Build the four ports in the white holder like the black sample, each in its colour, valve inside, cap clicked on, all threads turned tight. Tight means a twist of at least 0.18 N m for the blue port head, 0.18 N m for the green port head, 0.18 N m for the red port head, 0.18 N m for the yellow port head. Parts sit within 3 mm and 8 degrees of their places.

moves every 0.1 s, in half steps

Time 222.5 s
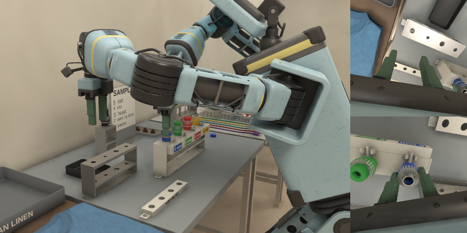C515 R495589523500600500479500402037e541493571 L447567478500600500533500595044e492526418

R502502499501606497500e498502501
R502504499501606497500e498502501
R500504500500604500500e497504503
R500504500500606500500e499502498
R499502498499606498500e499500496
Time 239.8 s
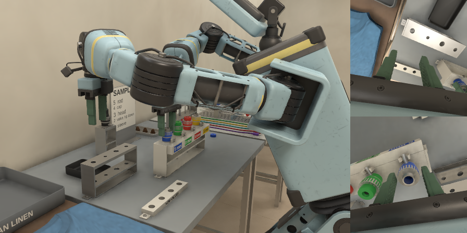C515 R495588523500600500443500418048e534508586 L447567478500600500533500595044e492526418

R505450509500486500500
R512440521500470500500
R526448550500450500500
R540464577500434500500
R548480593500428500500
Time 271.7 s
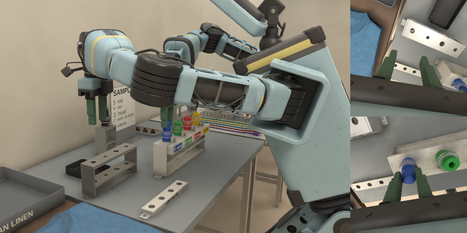C515 R495582523500600500547500588025e535508588 L447567478500600500533500595044e492526418

hold
hold
hold
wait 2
R499484498
R501468502500500500504
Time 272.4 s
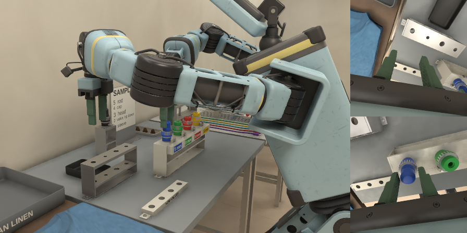C515 R495581523500600500547500588036e535508588 L447567478500600500533500595044e492526418

R501456515
R503454533
R506462564
R507472593e536484572
R508484607e543488580
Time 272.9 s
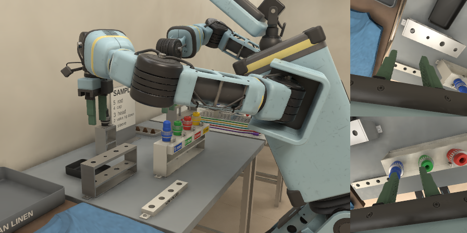C515 R496571537500600500547500588040e541503599 L447567478500600500533500595044e492526418

R507492610
R507498610
R507498610
R510498611e552508569
R509498609e554508562
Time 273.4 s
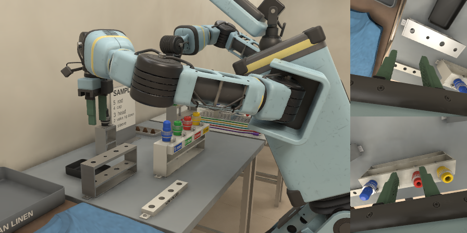C515 R498569567500600500547500588040e554505621 L447567478500600500533500595044e492526418

R508496607e552512556
R507498610e550516552
R505496611e551516548
R507498610e549516542
R508498606
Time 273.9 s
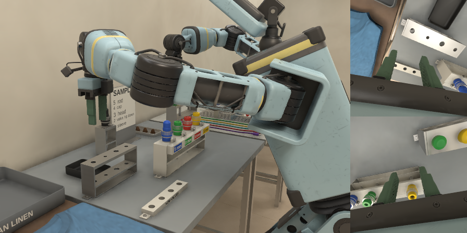C515 R500568597500600500547500588040e568509634 L447567478500600500533500595044e492526418

R507496597500500500500
R504498573
R501500544
R500500519
R500500506
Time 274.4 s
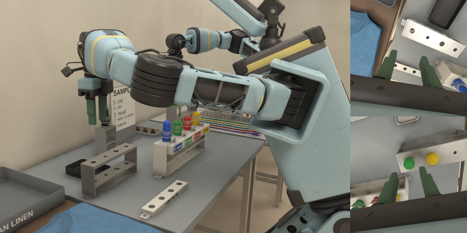C515 R501568613500600500547500588040e574513640 L447567478500600500533500595044e492526418

hold
hold
R500514500
R500532500
R498550501e497512503
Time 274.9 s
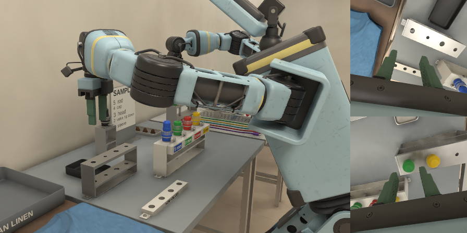C515 R501572614500600500547500588040e574514640 L447567478500600500533500595044e492526418

R498556501
R500548500
R502538499
R500520500
hold
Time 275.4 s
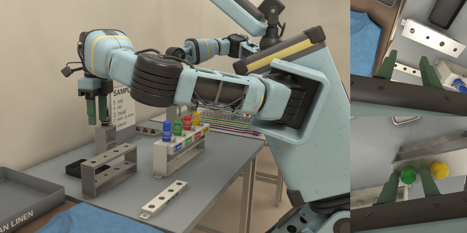C515 R501582614500600500547500588040e573518641 L447567478500600500533500595044e492526418

hold
R500498500500500500480
hold
hold
hold
hold
R500500500500500500493
R500500500500500500504
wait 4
